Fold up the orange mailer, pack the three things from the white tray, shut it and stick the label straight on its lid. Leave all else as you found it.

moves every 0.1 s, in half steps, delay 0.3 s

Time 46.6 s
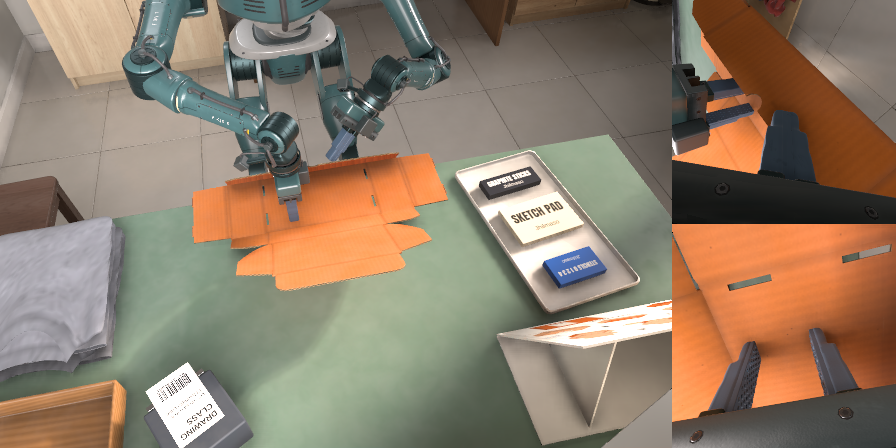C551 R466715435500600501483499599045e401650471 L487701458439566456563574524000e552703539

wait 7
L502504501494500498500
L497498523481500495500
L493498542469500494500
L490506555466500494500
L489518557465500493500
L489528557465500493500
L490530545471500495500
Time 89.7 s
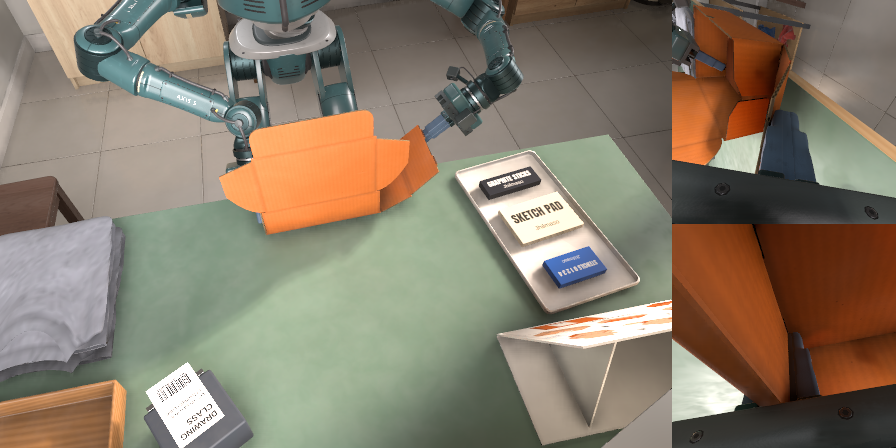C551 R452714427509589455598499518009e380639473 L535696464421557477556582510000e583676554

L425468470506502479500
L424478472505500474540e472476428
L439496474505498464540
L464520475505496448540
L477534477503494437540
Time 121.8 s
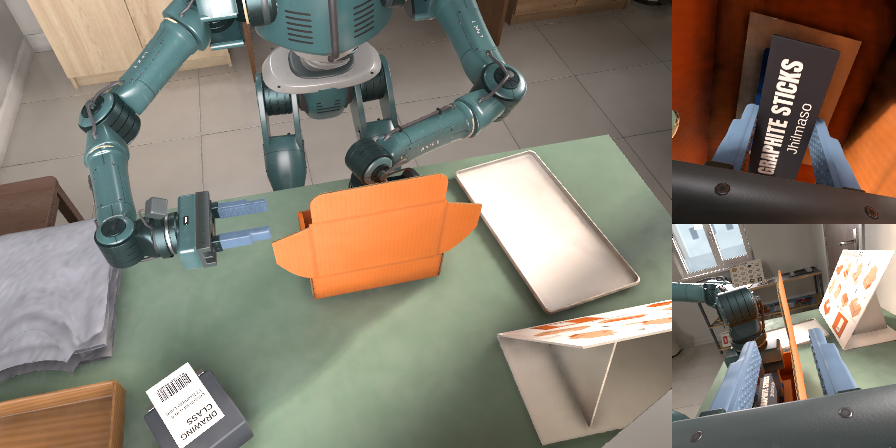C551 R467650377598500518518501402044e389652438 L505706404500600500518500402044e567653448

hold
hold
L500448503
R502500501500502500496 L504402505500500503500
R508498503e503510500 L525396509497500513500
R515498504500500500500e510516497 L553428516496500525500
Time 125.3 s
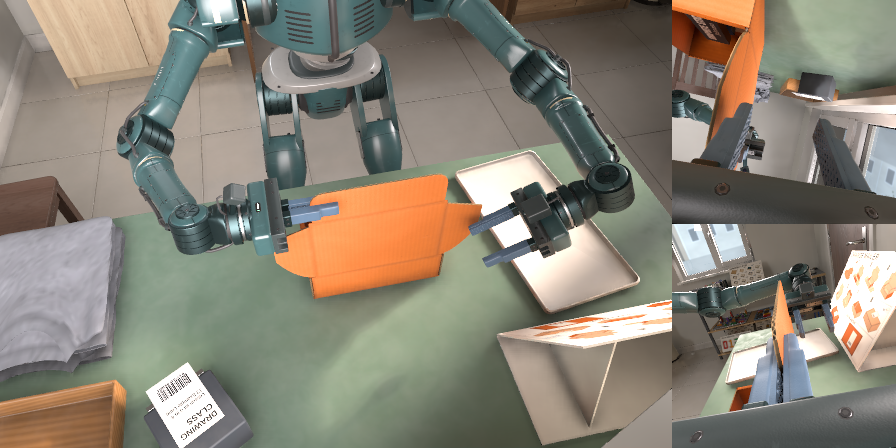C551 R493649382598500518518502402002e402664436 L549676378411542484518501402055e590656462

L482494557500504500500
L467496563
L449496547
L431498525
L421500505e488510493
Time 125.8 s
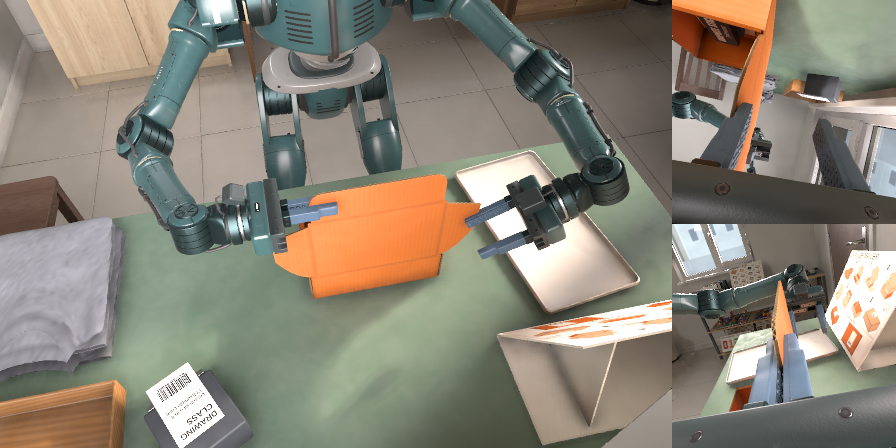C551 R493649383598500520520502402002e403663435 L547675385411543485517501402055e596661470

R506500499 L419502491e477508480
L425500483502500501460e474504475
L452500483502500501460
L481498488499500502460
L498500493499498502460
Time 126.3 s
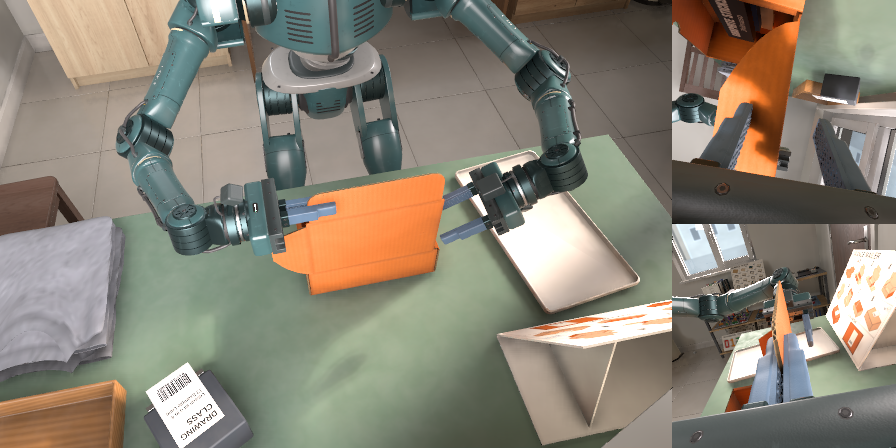C551 R493649382598500519519502402002e402663435 L530675389411543486516501401055e594664469

L501500496500498500466
hold
L501500498
hold
hold
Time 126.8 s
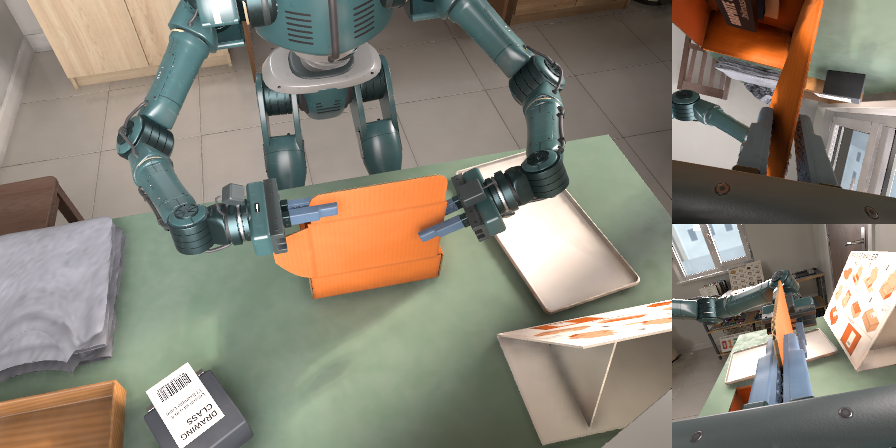C551 R493649382598500518518501402002e402664436 L525675387410542486516502401011e592663467

hold
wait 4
R499500502500500500524
hold
hold
hold
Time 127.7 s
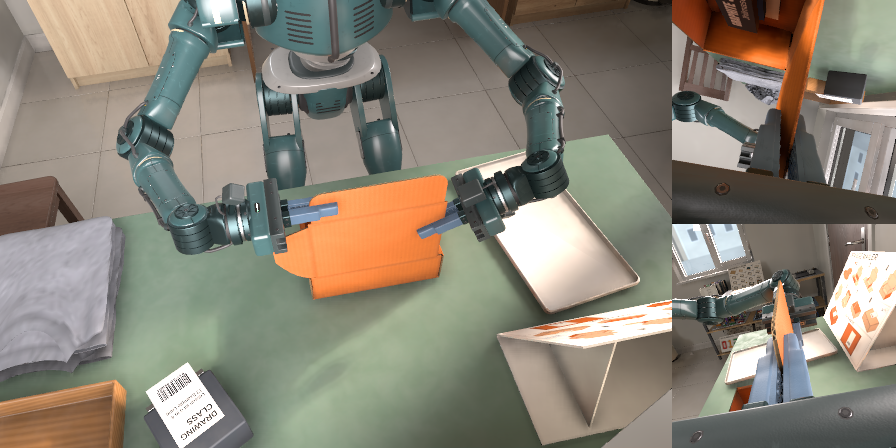C551 R493649382598500518518501402002e402664436 L525675387410542486515501401008e592663467

hold
hold
R472498494500500500514
R421498488500502500500
R396506465500504507521
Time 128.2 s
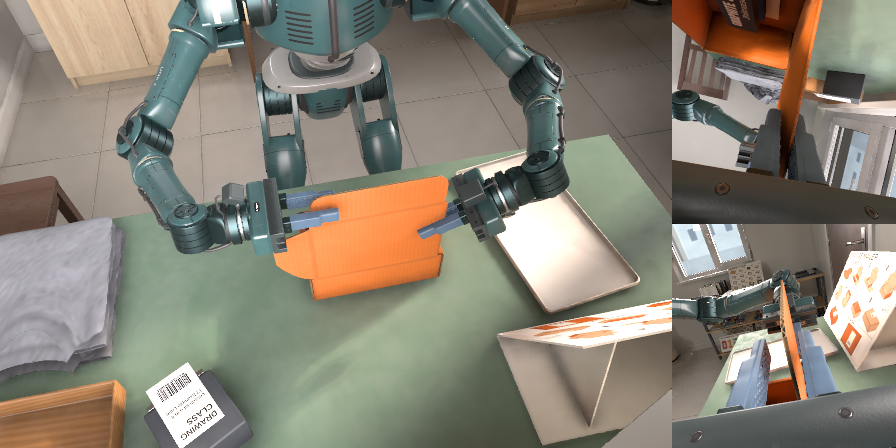C551 R493649382598500518518501402026e402664436 L525675387410542486516502401008e592663467

R412518437497502520500
R447538424496500532500
R477562432494500541500
R493586454493500545500
R502602481492500544500
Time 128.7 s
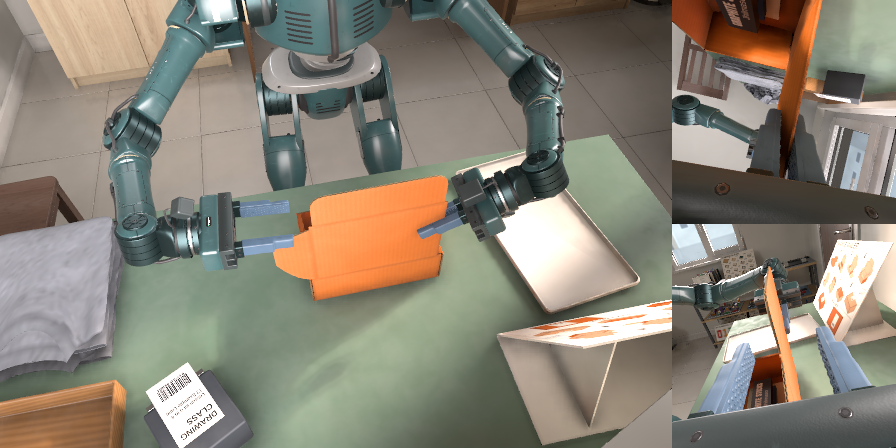C551 R474651373598509516516501401056e398660436 L525675387410542486516502401008e592663467

R503588500493500535500e501498498
R502548504
hold
hold
hold
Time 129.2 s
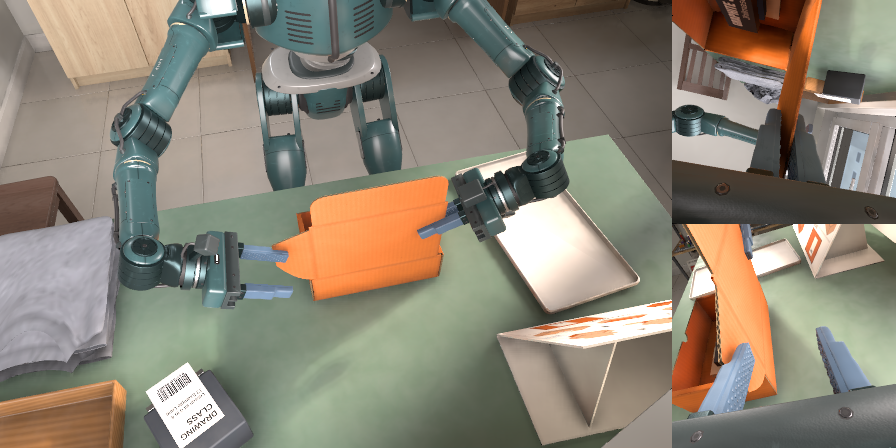C551 R473673365590542515516501401056e405652430 L525675387410542486516502401008e592663467

R495498529
R492498560
R504498571
R528498565
R555498550
R570500534
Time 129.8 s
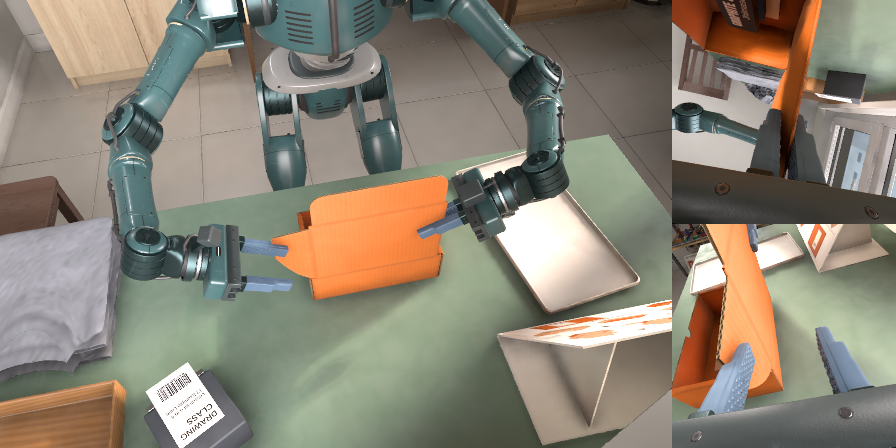C551 R472673371589542515515501401055e398655434 L525675387410542487515501401008e592663467

R577500521e525502487
R576500513500498500460
R550498501500500500460
R519500495500500500460
R502500494500502500460
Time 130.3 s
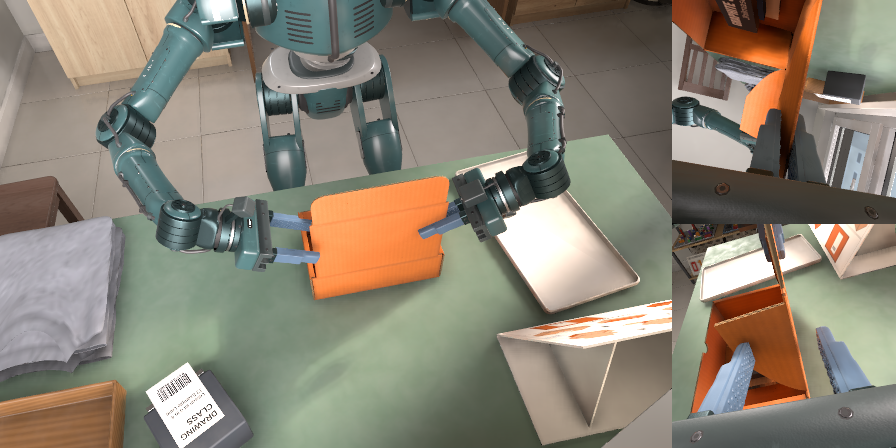C551 R485673383589542515516502401056e395658437 L526675387411542486516502401008e592663467

R498500496500502500463
hold
hold
hold
hold
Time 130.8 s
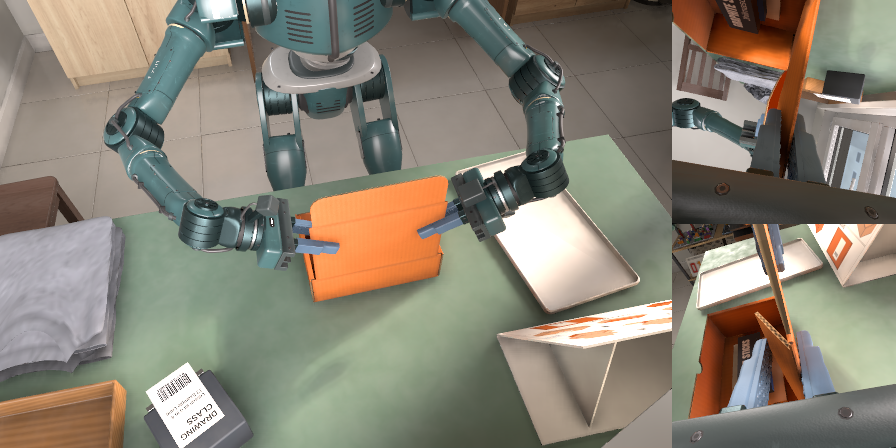C551 R491673382589543515516502401015e399658434 L525675387410542486516501401008e592663467

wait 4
R501500498498504499500
hold
hold
L501500498500496500510
L501500498500496500509
hold
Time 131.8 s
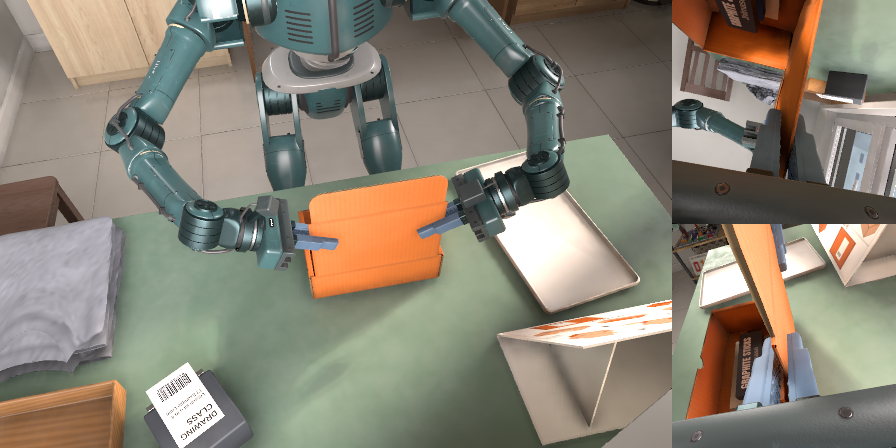C551 R491673383589543517518502402008e400658434 L525675387410542487515501401008e592663467

hold
L515490507502498501515
L548474519502500501500
R500500500498500499500 L577460524503498500478
R499500504496500499500 L590456521505494496500
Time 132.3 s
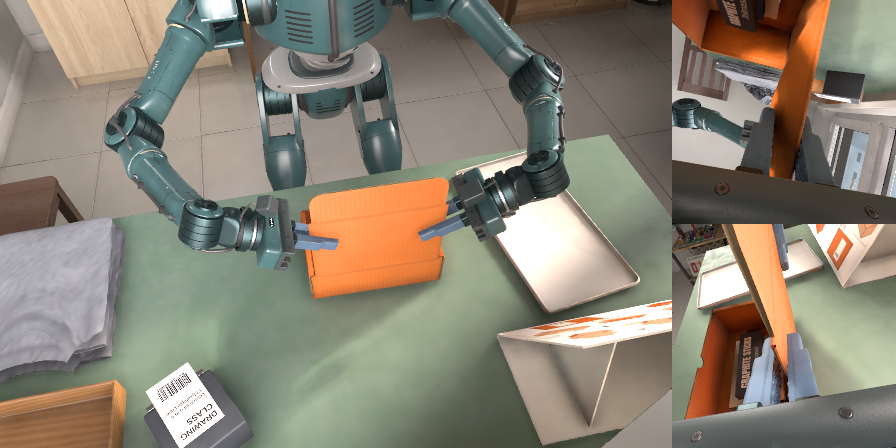C551 R491673382589542516517501401008e399658434 L526675387411542486516501401017e592663467

R497502513484502498500 L572456515513478490500
R493506525466502494500 L538456506525458481500
R493508535458500493500 L507456500534444476500
R492510537455500493500 L496458499538438474500
R493510532459500494500 L482460501538438474500
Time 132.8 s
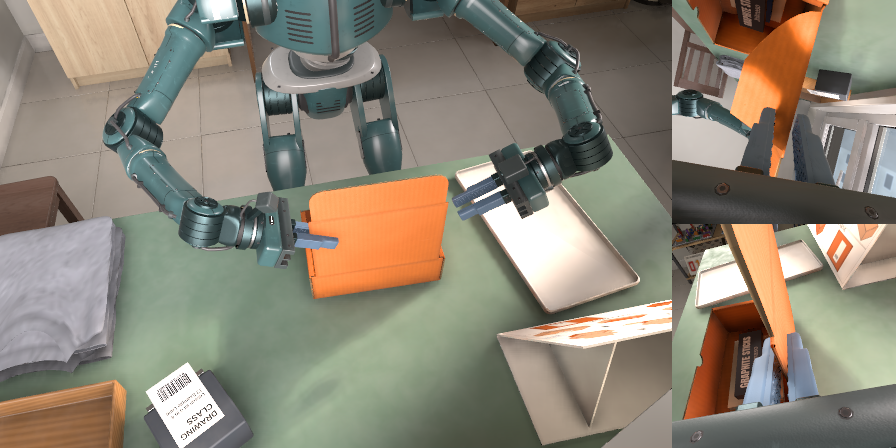C551 R491673383590542513516496401008e397659436 L543666391413546482524506403013e601658474

R494510528465498493500 L462462504536438472500e492430464
R496508522474498495500 L436466504538438474500e469430441
R497506518478498496500 L415470505538436474500e441430419
R497504513484500498500 L400476509537440475500e413430406
R497504508491500498500 L392484513533444477500e395434410
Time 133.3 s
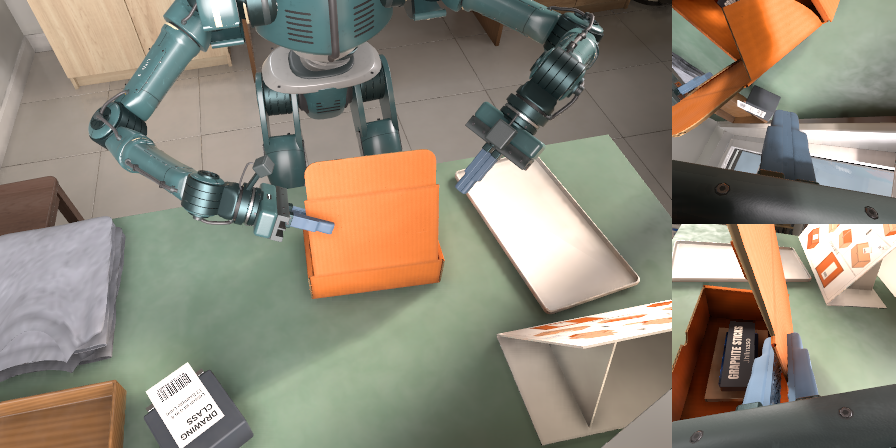C551 R490675392592539498515461409008e387663445 L540655392444573462572520433000e606643474

R499504502496500499500 L389492513529450479500
L385498515526454479500
R502500501498498499500 L381500517526456482500
L381502517526456482500
L408502515519466485500
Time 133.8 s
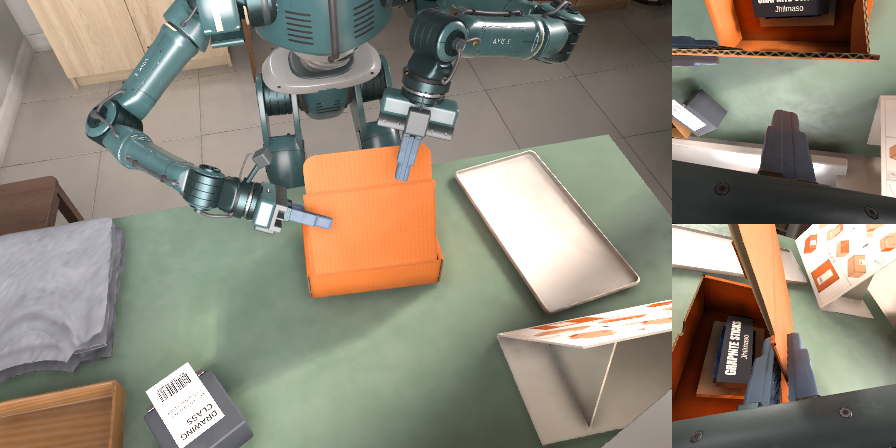C551 R489676395593537493514450414008e384665449 L512650395485594469599512488000e576623449

L453500509509484492500
hold
hold
hold
R499500502497500498500 L499516522499508502500e517498501
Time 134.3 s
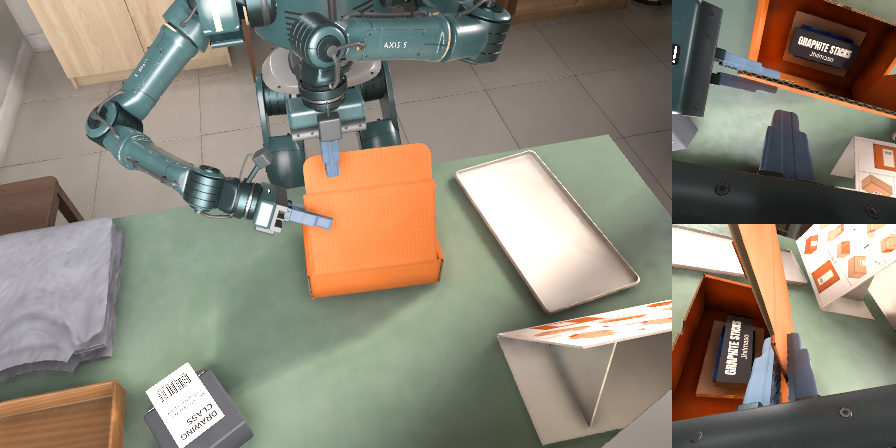C551 R489676395593537494514450415008e384665449 L490650399504598483599499516000e552618443

R498502503496500499500 L497534543500512500500e532496504
R498502506491500498500 L497544553e532504504
R498506509487500497500 L494544551
R498506509484500498500 L493552548500502500500
R498504509482502497500 L494558544497502500500
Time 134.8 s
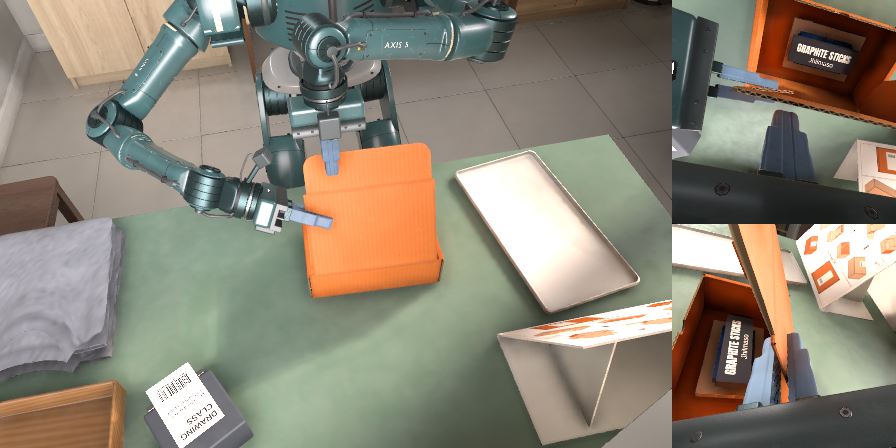C551 R489676395593537493514449415008e384665449 L490654403503598482599500512000e556618443

R498502506481502495500 L495562539496500499500
R498502509482502494500 L496564535493500500500
R498502509481502495500e489502517 L496568528491500498500
R498504509479502494500e488504519 L497568523488500499500
R497508510475502493500 L499564512484500498500
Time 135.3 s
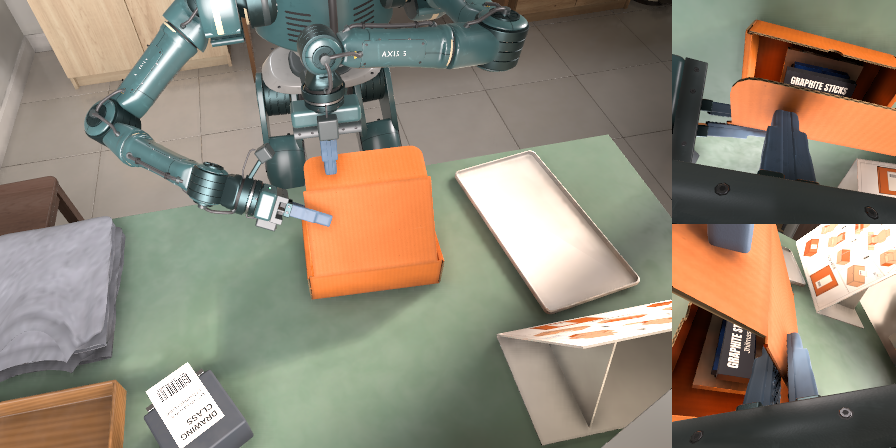C551 R489679399593535489515436424008e381667453 L489666414502598479599500511000e560623443

R499506512473502492500 L502566501482502497500
R499508514473500492500 L502560494482500497500
R499512517473498492500 L502556497487500497500
R501516518472498494500 L503550500491500498500e497518500
R500526520471498495500 L500540500
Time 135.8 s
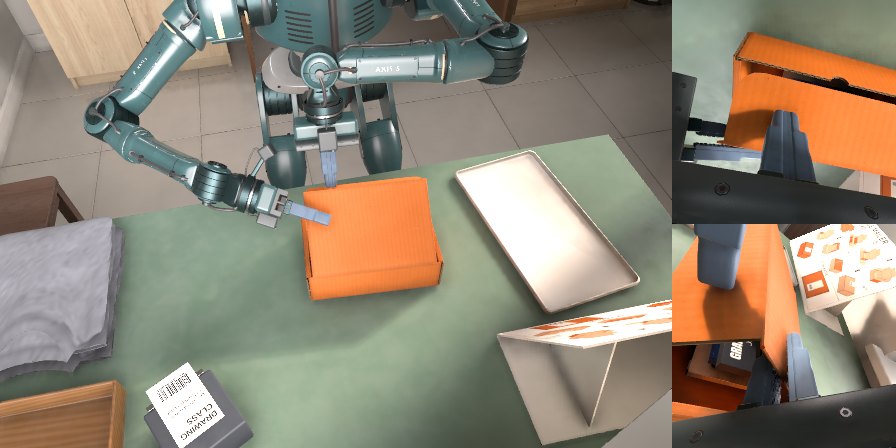C551 R488684402593530480513420441008e378669459 L488680418503593465599500510000e562629443

R500530520471496495500 L499534504
R499530517472496496500 L500530507
R499522514483498499500 L500518503
hold
hold
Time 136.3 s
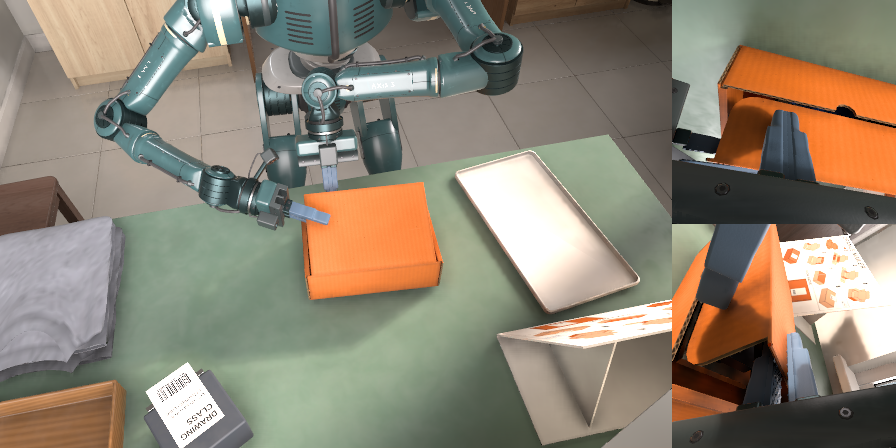C551 R488688405595518473508407465008e379677467 L488692419504591459599500510000e561635443

R502504507
L504496495
L513472510503502500500
L525446519510504500500
L538434509523504503500
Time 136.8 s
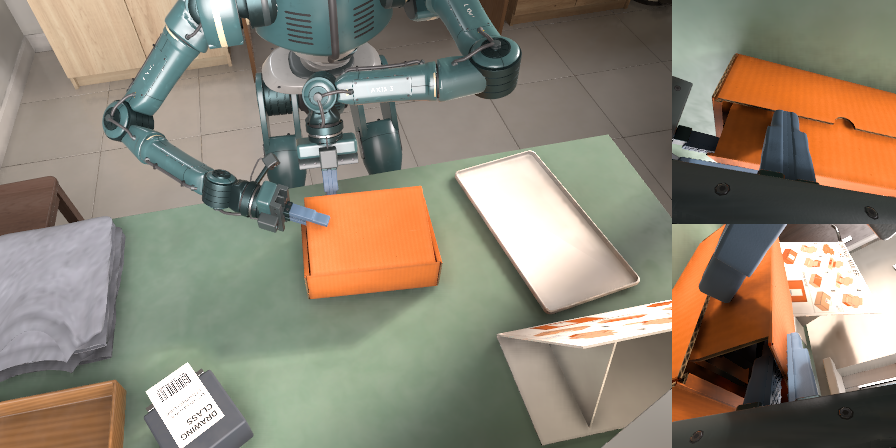C551 R488690405595515471507404472007e380681471 L488694421504591459600500510000e561636444

L545440484538500504500
L547468458548500504500
L543496447548500504500
L526518462535500504500
L511528483519500502500
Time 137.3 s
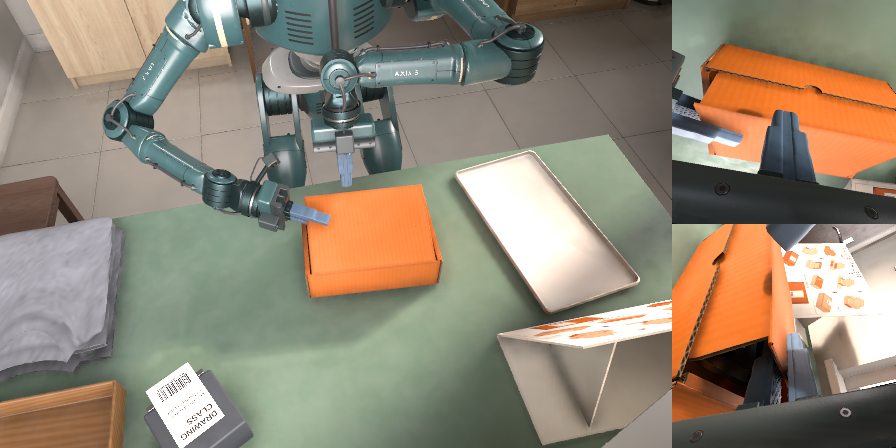C551 R488690406595515472507404472007e380681471 L497681421502597478600500508000e569631446

L502522497507500500500
L500508500
hold
hold
hold
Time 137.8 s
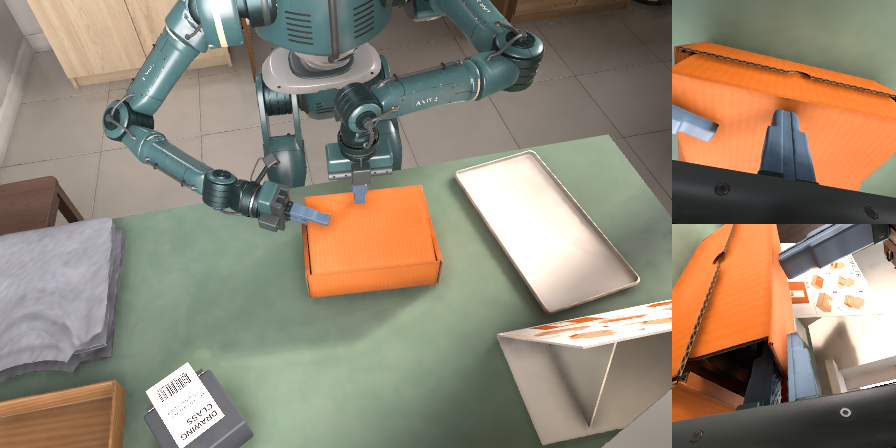C551 R488690406595516472507404471007e380681471 L502685414500600500600500508000e570635446

R502500501499498502510
hold
R500500500
hold
R492498501
R456492512
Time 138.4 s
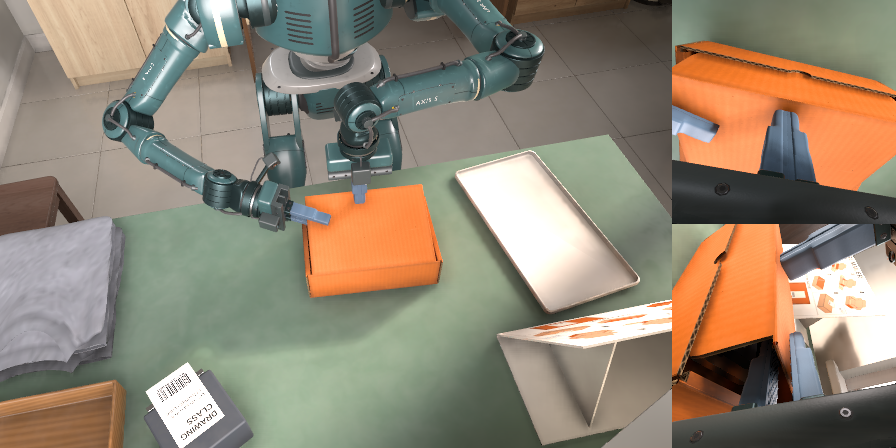C551 R488690406595516473508404472016e380680471 L502685414500600500600500508000e570635446

R413484521500500500506 L500502500
R390480519 L502506501
R390480509 L502512501e500500500
R408482498 L506524502e508504503
R430484492 L509534502
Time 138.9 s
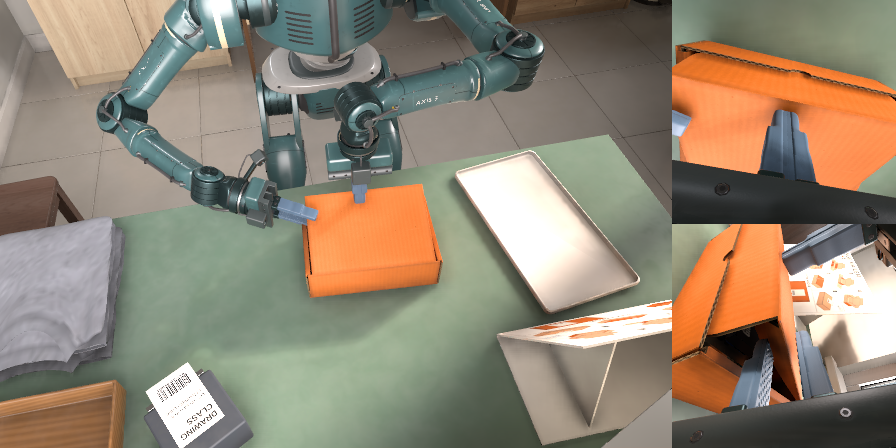C551 R479689409595516473508404472024e374677477 L502685414500600500600500508000e570634446

R463490492 L513544503
R488496496 L513546503
L509542502
L503532500
L501518498
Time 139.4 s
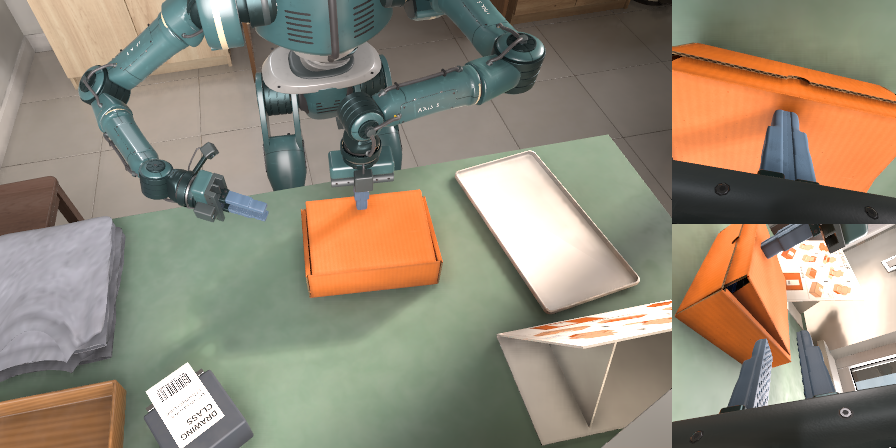C551 R459684409595516473508404472024e366670487 L503693415500600500600500508000e572638447

hold
L500506500
hold
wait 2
R470488467500502500500 L505464494
R438478433499508502500e497486478 L515428484
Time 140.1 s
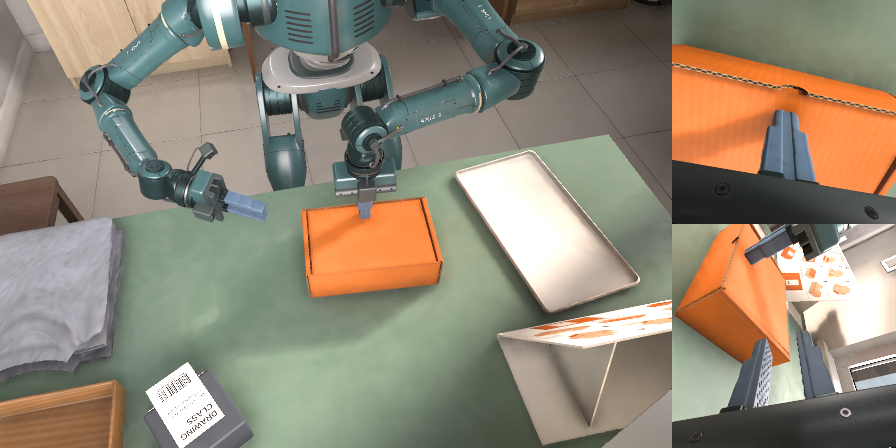C551 R459684409595516473508404472024e366670487 L504697415500600499600500508000e572640447

R416482413494520505500e493480482 L534424458
R410492411490530510500 L555452439
R407498411489536511500 L567466426
R407498408489538511500 L567470426
R412504407489538511500 L558472434
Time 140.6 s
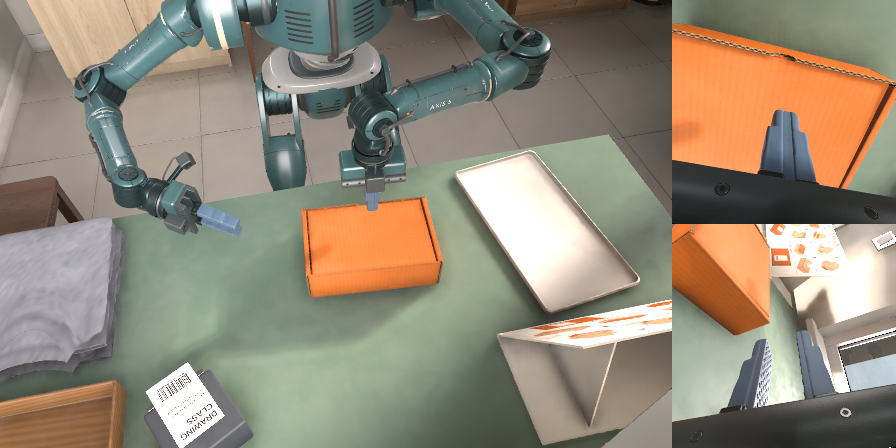C551 R446681396592517464508404474024e366668484 L509686409500600500600500508000e574635447

R422510405490534510500 L547478445
R443526401491528508500 L528488466
R459538393494524508500 L513494483
R470544391494520508500e550530428
R477544392495518506500 Le503490502
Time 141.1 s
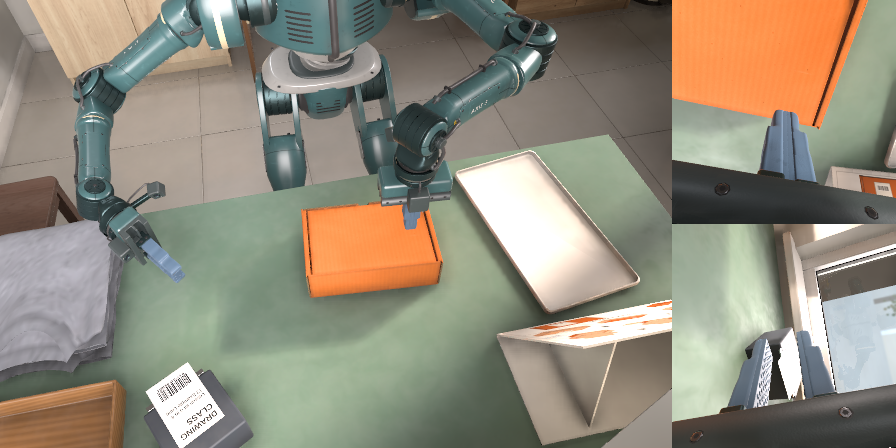C551 R423683368573521434511402481024e368669478 L524679392500600500600500508000e575631448

R496546404496514505500
R516542424498510503500
R518528456
hold
hold
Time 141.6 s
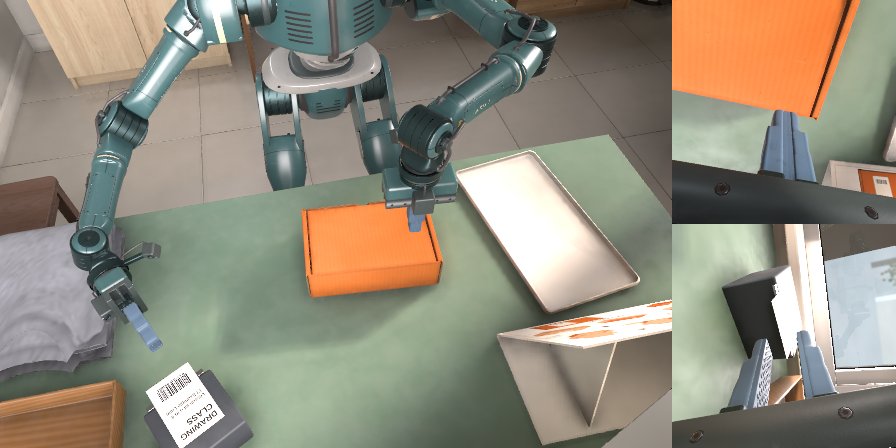C551 R419694343562520424513402484024e384676459 L525678391500600500600500508000e575629448

R502502501
hold
hold
hold
R503500500
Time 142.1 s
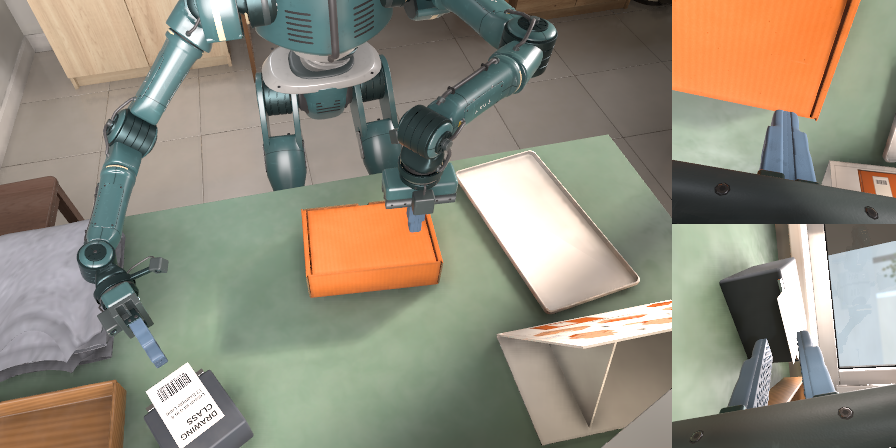C551 R420696341561521424513402484024e386677457 L525678391500600500600500508000e575629448

hold
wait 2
R511502486
R522504474
R526504469
R519502475
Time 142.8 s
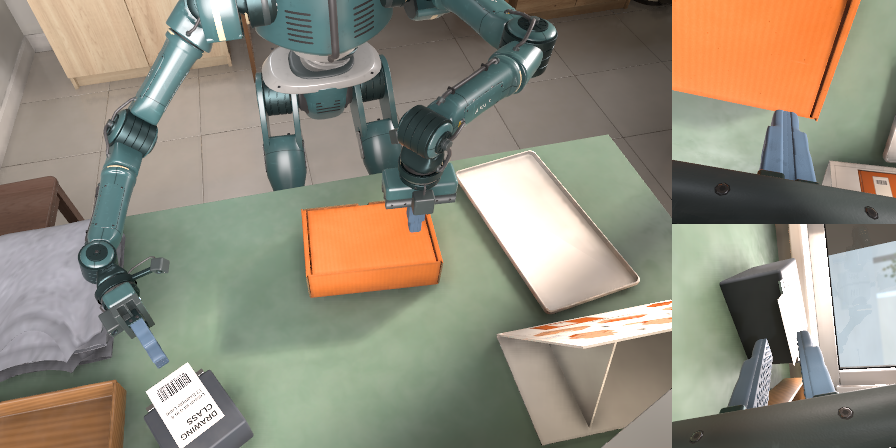C551 R421696340561521423513402484024e387677456 L524678391500600500600500508000e575629447

R516500479
R516502482
R510502487
R504500495
hold
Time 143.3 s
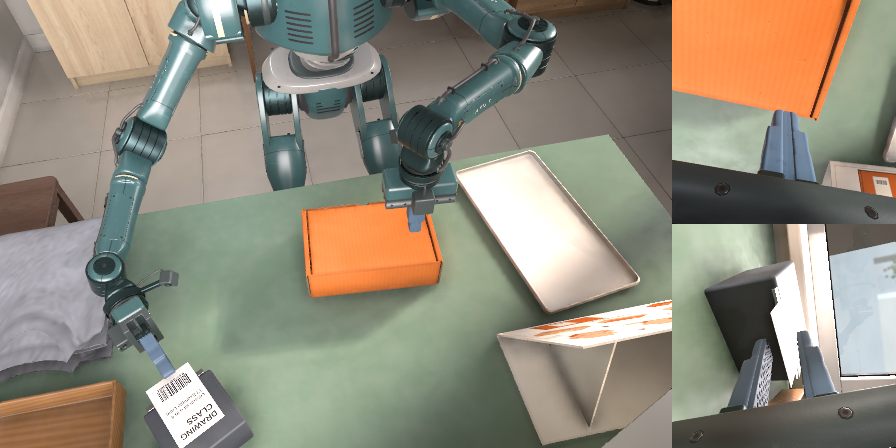C551 R426696333561520423513402484024e394676450 L525678391500600500600500508000e575629448

R500500500500500500476
hold
hold
hold
hold
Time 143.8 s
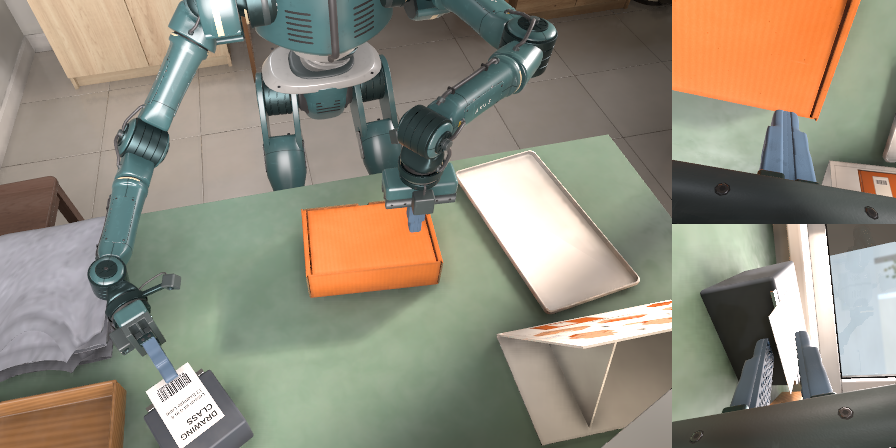C551 R426697332561521424513402484012e394676449 L525678391500600500600500508000e575629448

hold
hold
hold
Re491492498
Re482482497
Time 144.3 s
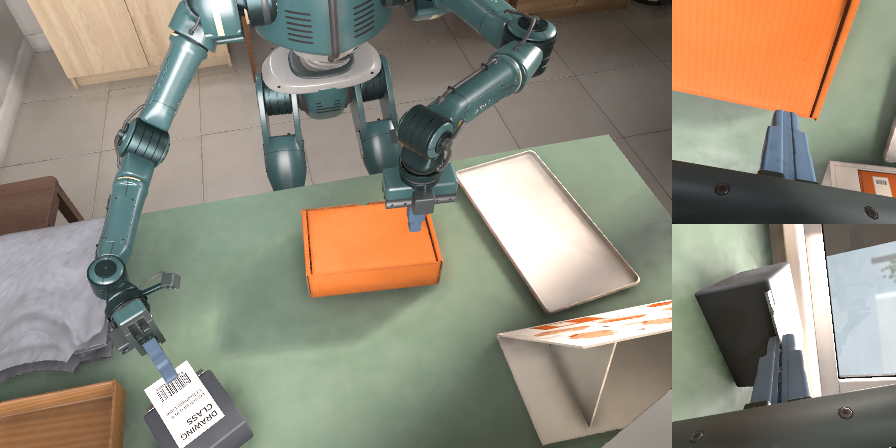C551 R426695332561519423512402485000e394676449 L525678391500600500600500508000e575629448

Re478476496
R499506502e478476496
Re481476495
Re482474494
R500506500e485474493
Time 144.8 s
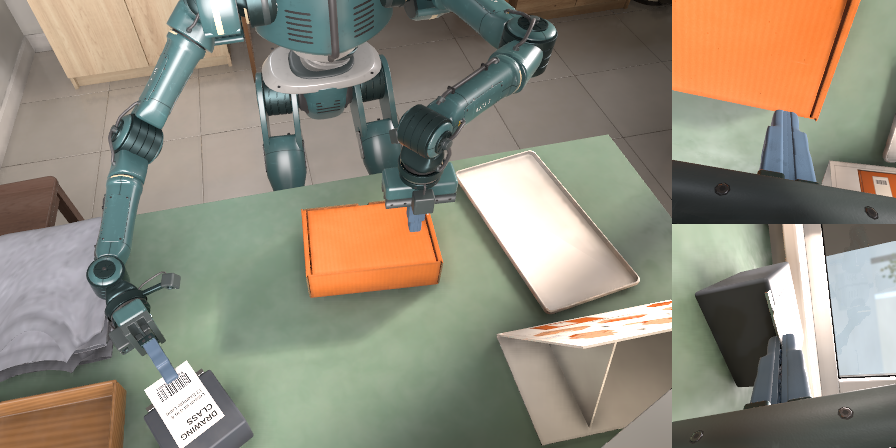C551 R426696332561519423512402485000e391672448 L525678391500600500600500508000e575629448

R498494503
R495472506
R485448516e463480519
R472434529e450476532
R478438541
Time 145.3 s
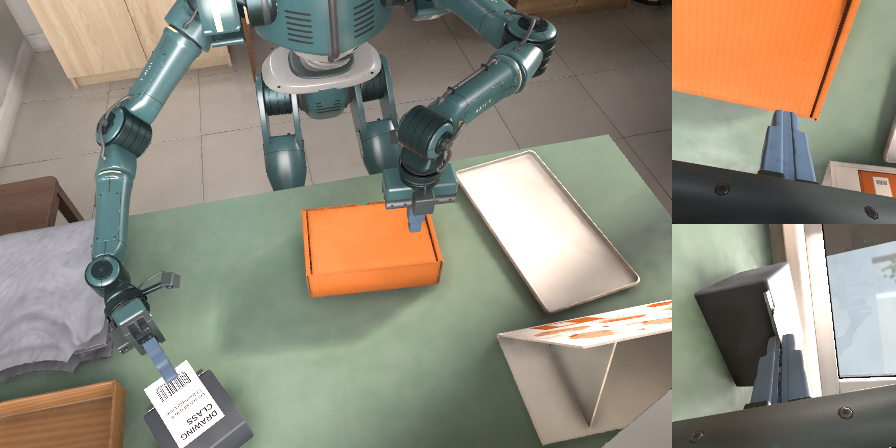C551 R426695333561520423512402484000e388668448 L525679391500600500600500508000e575629448

R495444549500504500500
R523462558499508502500
R553478563497512500500
R573492563498512499500 L503500500
R572494558498512499500e479430494
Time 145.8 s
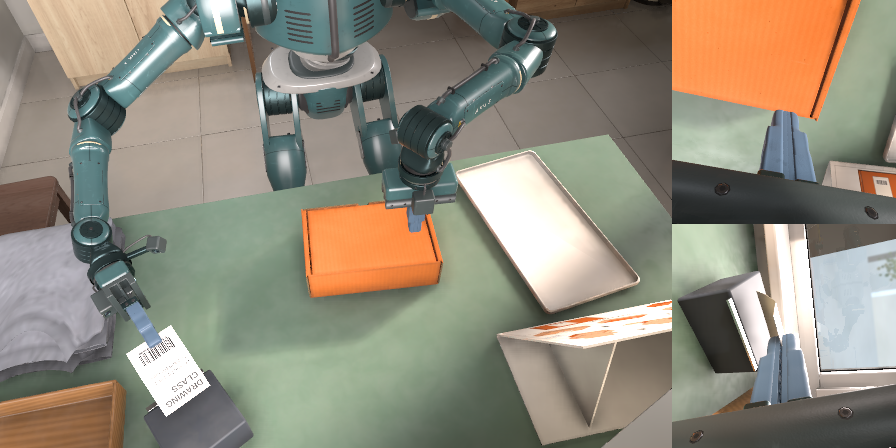C551 R423680342559521422513402483000e375660456 L524678391500600500600500508000e575629448

R563496553498512499500e491440485
R563504556500514500500e500468487
R577506564500516500500e509488482
R591506575502518501500e522508471 L501500498
R595504580500520500500e532520462
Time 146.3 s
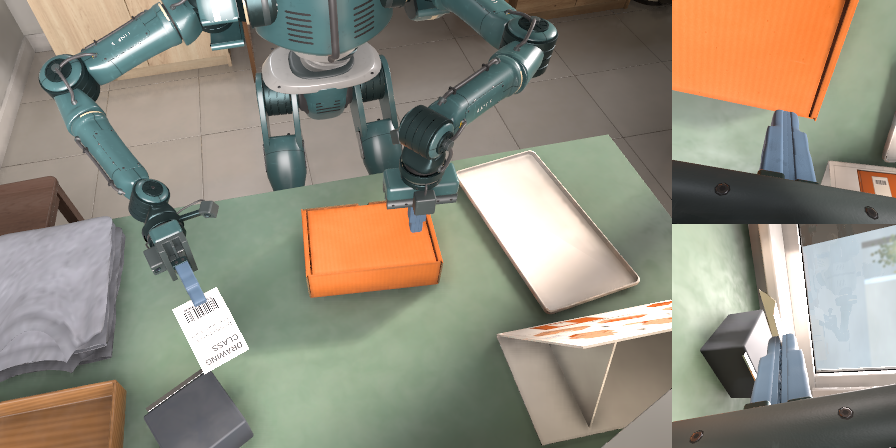C551 R440678358550520416510402483000e367646459 L525678391500600500600500508000e575629448

R596504581501520498500e547536453
R596502581500520500500e564554446 L500500500
R595502580500520500500
R595502580500520500500
R595500580500522500500 L501498498
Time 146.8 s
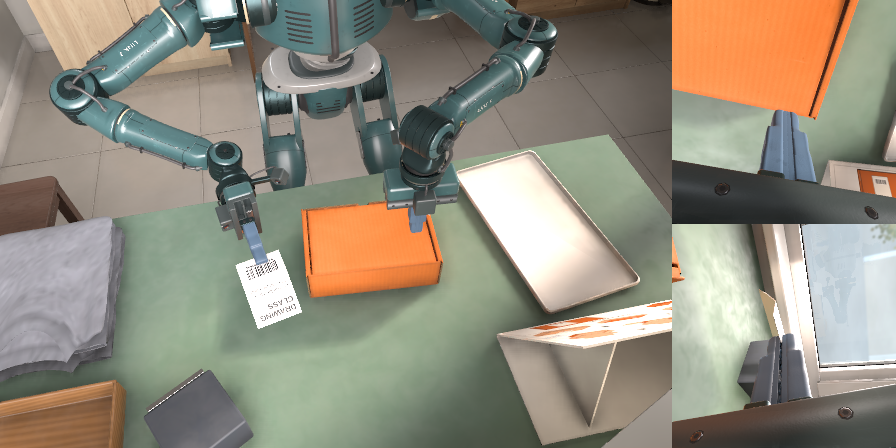C551 R463679378535521409507402481000e373648451 L525678391500600500600500508000e575629448

R595502580500522500500
R593502582498520499500e645604498 L503500500
R593504582500520500500e651624540
R580504574501520498500e638610560
R547500544e581558542
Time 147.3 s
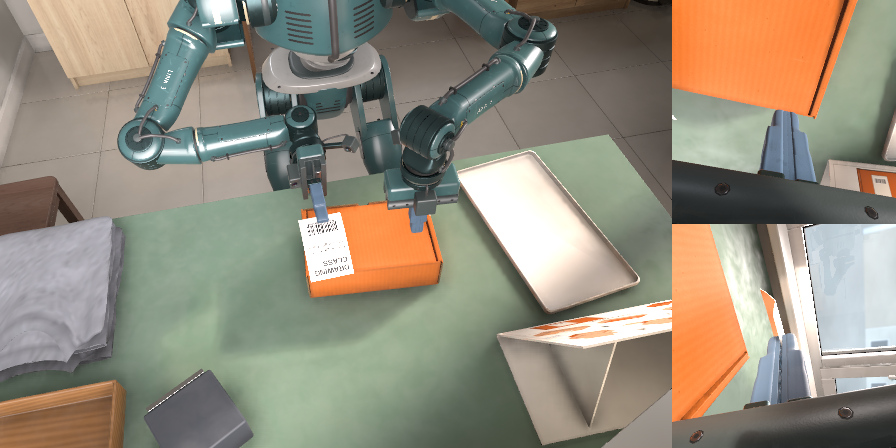C551 R489680399518521404504402480000e401667438 L525678391500600500600500508000e575629448

hold
R500500500500500500500
hold
hold
R500514497e493514515 L476508499
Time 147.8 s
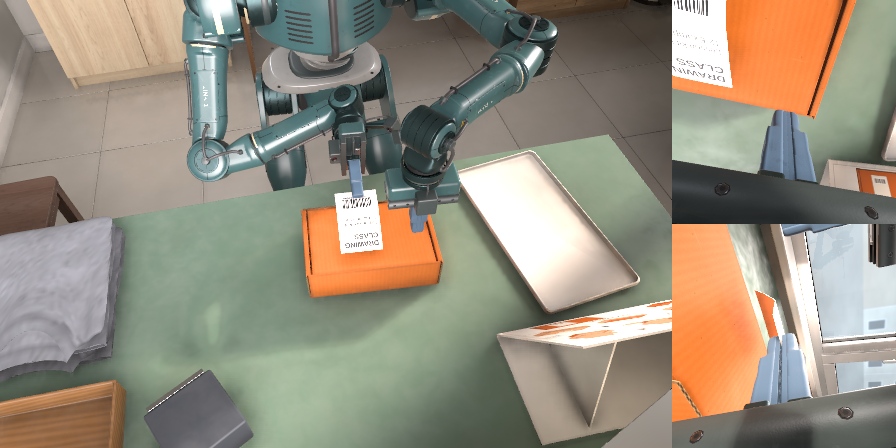C551 R502680411508521403502402479000e427687446 L525678391500600500600500508000e575629448

R501530496e491526531 L448518498
R500536497e491532538 L436522498
R500532500e492528537 L442520501
R500528503e492520527 L448522503
R499526504 L452524503
